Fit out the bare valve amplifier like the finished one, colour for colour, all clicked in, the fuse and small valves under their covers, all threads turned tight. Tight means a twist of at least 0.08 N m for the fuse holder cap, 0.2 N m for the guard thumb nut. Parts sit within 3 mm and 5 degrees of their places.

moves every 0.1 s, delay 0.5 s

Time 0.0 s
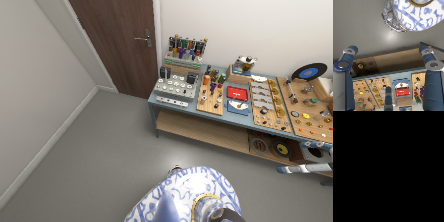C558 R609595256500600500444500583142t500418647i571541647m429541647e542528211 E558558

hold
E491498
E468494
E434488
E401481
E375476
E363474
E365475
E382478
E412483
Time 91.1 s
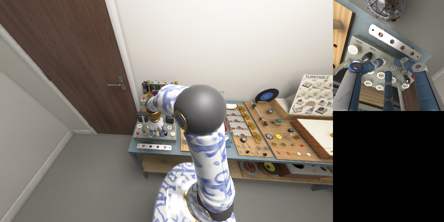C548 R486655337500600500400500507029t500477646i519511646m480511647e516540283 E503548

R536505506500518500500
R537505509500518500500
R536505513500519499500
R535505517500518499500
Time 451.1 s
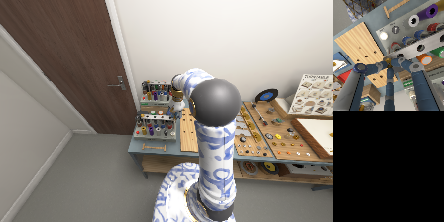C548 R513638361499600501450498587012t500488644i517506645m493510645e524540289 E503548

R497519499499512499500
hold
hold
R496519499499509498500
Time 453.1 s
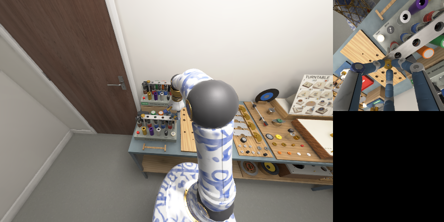C548 R513638359500600500469500595024t500479646i517508646m485512646e523540287 E503548

R500491500
R499481499t500497500i502501500m498501500
R494475496500496500500t500492500i507504500m493504500
R488474494500492500500t500487500i512507500m488507500
R482472491500490500500t500483500i515509500m485509500
R479470489500488500500t500483500i516509500m484509500
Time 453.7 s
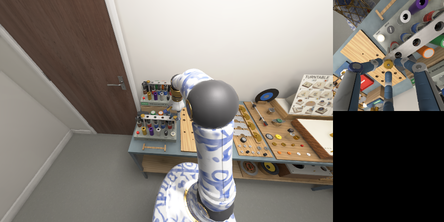C548 R513638359500600500469500595032t500476647i520512647m479512647e523539287 E503548

R478469487499487500500
R478470488499487500500
R481476491499489500500
R486482493500492500500
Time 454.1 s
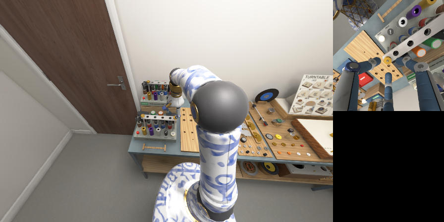C548 R510627357500600500462500593049t500467647i528516647m472516647e525537281 E503548

R492490496500496500500
hold
hold
hold
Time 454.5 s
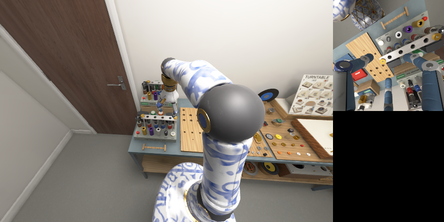C548 R502615353500600500448500585078t500453647i540523647m459523647e527535277 E503548

hold
hold
hold
hold
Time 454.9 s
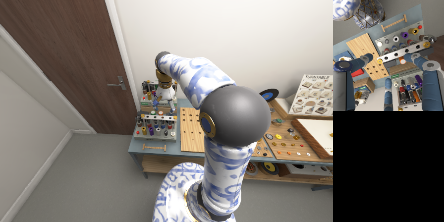C548 R498610351500600500441500581079t500452647i541524647m459524647e527535276 E503548

hold
hold
hold
hold
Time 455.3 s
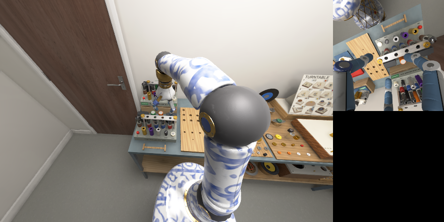C548 R498610351500600500442500581079t500452647i541524647m459524647e527535276 E503548

hold
hold
hold
hold
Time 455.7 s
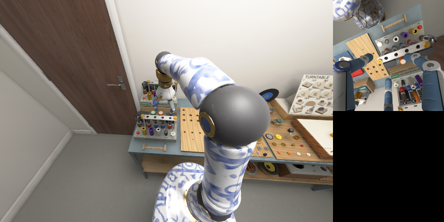C548 R498610351500600500442500581079t500452647i541524647m459524647e527535276 E503548

hold
hold
hold
hold
hold
hold
hold
hold
hold
hold
hold
hold
hold
hold
hold
hold
hold
hold
hold
hold
hold
R500499500
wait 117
done
